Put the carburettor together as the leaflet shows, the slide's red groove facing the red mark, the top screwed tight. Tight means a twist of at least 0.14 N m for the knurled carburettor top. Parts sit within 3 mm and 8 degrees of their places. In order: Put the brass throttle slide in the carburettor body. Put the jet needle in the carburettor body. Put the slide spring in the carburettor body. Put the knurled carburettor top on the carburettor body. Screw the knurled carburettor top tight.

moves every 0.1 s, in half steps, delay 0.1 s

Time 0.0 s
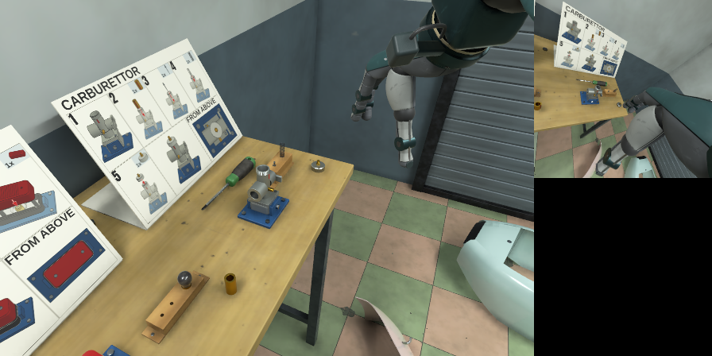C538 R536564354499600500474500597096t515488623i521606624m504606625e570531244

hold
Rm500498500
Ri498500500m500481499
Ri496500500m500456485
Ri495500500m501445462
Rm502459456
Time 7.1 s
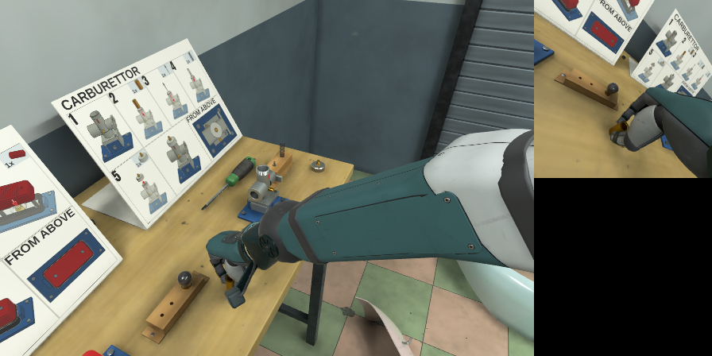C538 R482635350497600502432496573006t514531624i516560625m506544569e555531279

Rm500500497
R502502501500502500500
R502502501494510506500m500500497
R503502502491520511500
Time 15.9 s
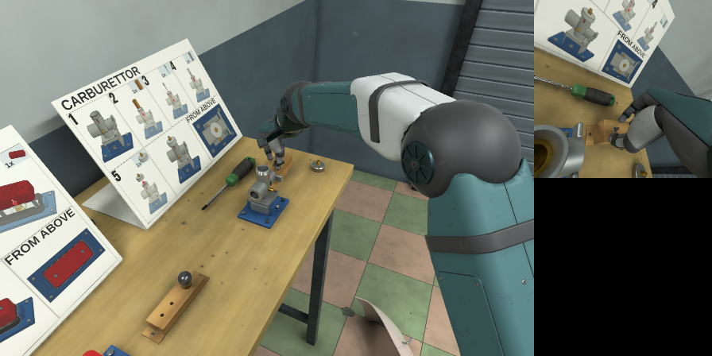C538 R502627432506600507456496590013t515527624i515568625m506543574e544552324

Rt500504500i500495500
Rt499506500i500494500
Rt499506500i500494500
Rt500505500i501494500
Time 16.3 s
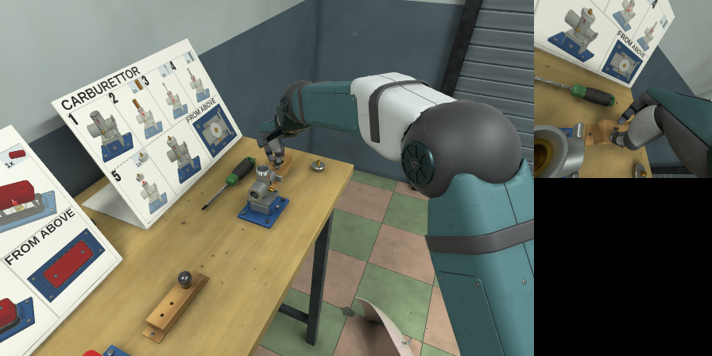C538 R502627432506600507456496590005t515531625i516560626m506543574e544552324

Rt500506500i501494500
Rt501506500i501494500
Rt500506499i500494499
Rt500505499i500497499
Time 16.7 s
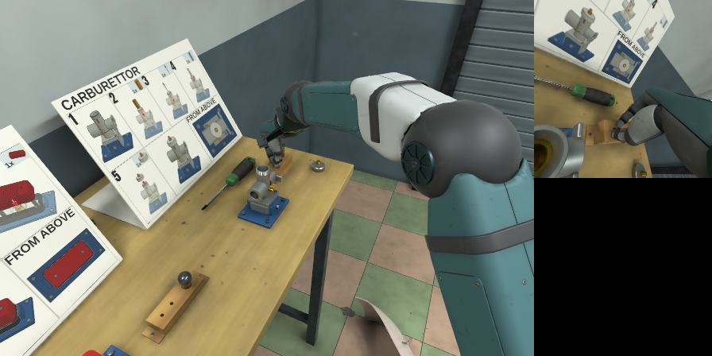C538 R502627432506600507456496590000t515536625i516555626m506543574e544552324

Rt500503499i500497499m500500499
hold
hold
R502484501m500500499
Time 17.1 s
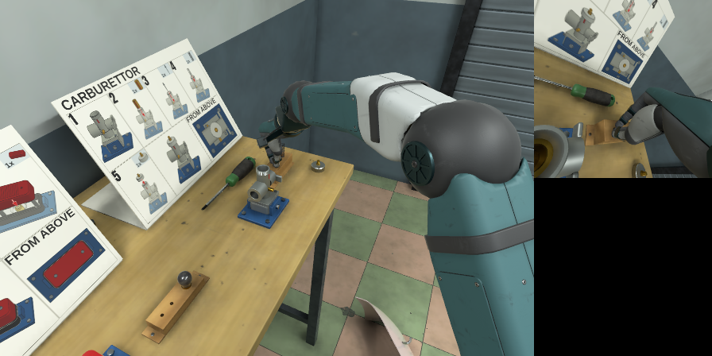C538 R502627432506600507456496590000t515538625i516554626m506543573e544552324

R502464501
R500442500
R498428496
R496416483500498500500
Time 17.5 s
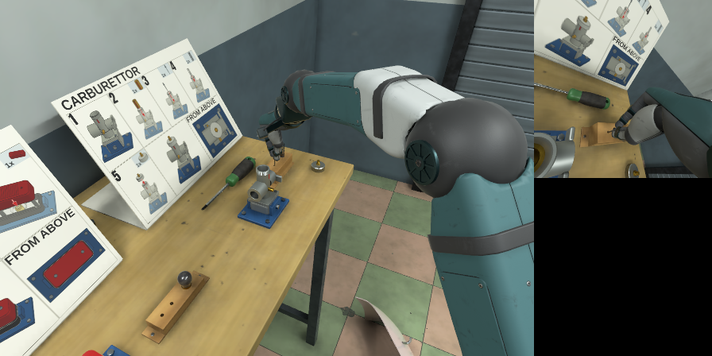C538 R502621432506600507456496590000t515538625i516554626m506543573e545551323

R494410465
R486414439500494500500
R481430417500492500500
R479458406500490500500
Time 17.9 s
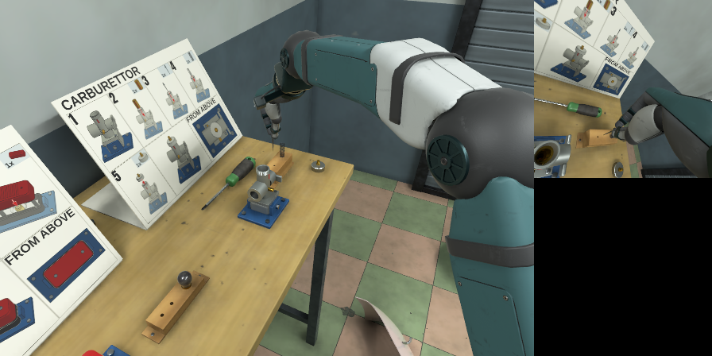C538 R501602425506600508454496588000t515538625i516554626m506543573e546545314

R480484409498490499500
R484500428498492499500
R488506452498494499500
R492506476
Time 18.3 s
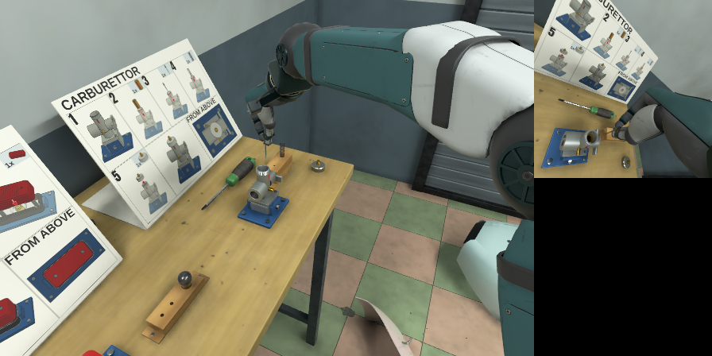C538 R497597407505599509448495585000t515538625i516554626m506543573e550537300

R495504492
hold
hold
R498510499501502503500
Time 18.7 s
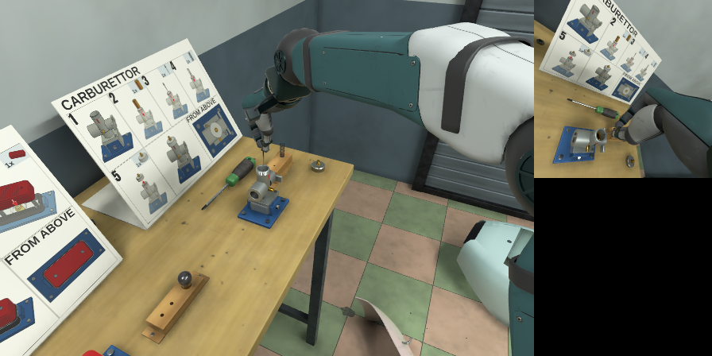C538 R496598404506600508446496584000t515538625i516554626m506543573e550536298

R499520497504504505500
R501524498
R502526501
R499528502
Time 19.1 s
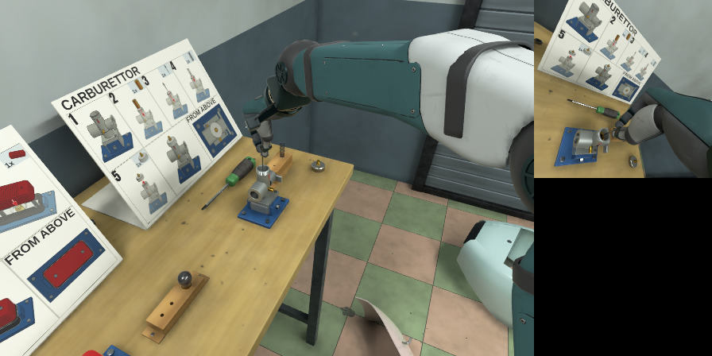C538 R496601403503599510448493585000t515538625i516554626m506543573e551536297

R500528500
R501524498
R501524498
R500514500
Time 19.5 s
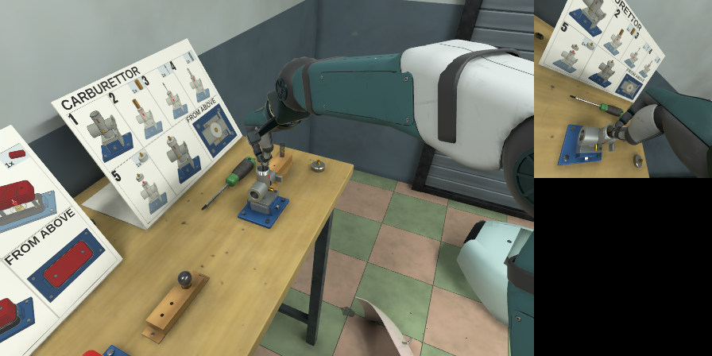C538 R496607403503599510448494585000t515538625i516554626m506543573e550536298

hold
hold
Rt500502499i500498499
Rt500501500i500499500
Rt500499500i500501500
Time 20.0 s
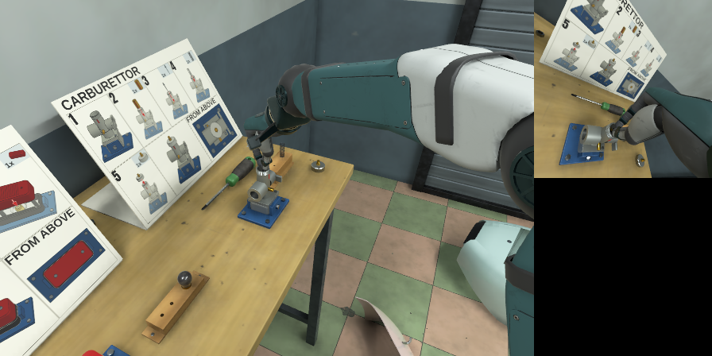C538 R496609403503599510448493585000t515537625i516553626m506543573e550536299

R501496503t500497500i500503500
R502486511500502500500t500495500i499505500
R508478524499504502500t501488499i498519499m500500501
R519486557498512503500i498519500
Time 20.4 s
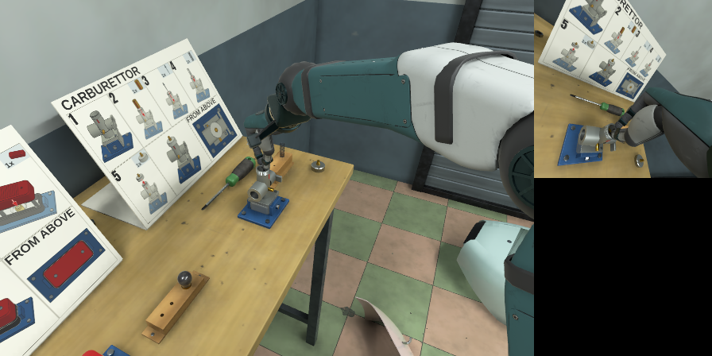C538 R496607404503599510448493585000t514534625i516553626m506543573e550537299

R527502588497518505500t500495500i499510499
R532510610495520504500i500501499m500500501
R536512615495520504500t500502500i500497499
R536516611497520505500
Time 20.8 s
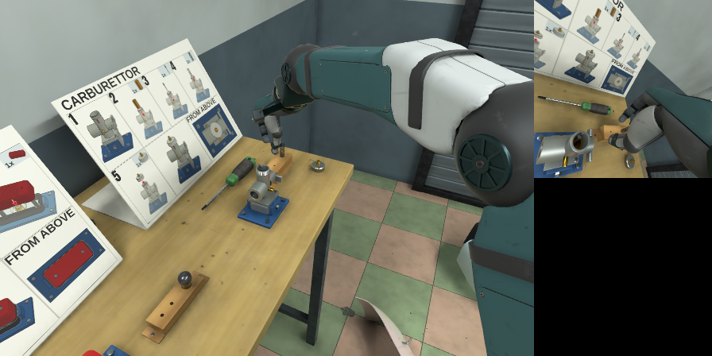C538 R502607424502600506460495592015t515526625i515568626m507543574e547546316

R534524600498518506500i500499500
R523532564500512504500
R513536532
R505522510502502501500
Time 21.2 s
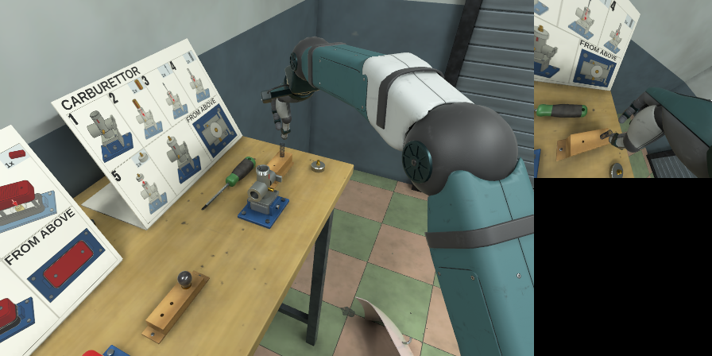C538 R507613441499600503470497595013t515527624i515567625m507543574e546556328

hold
R502502501
hold
R500502500
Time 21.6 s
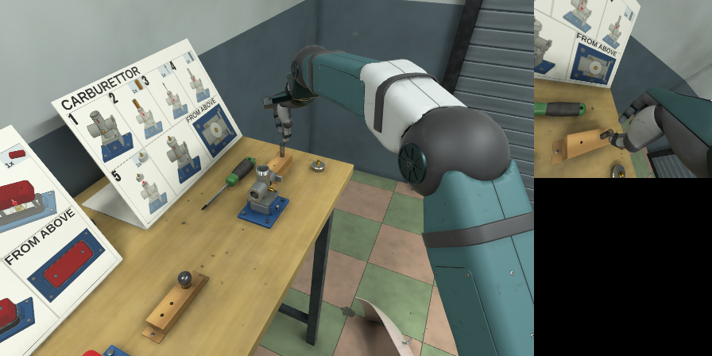C538 R507615442499600504471496596013t515527624i515567625m507543574e546556329

R500512500
R500526500
R500532500
R500530500
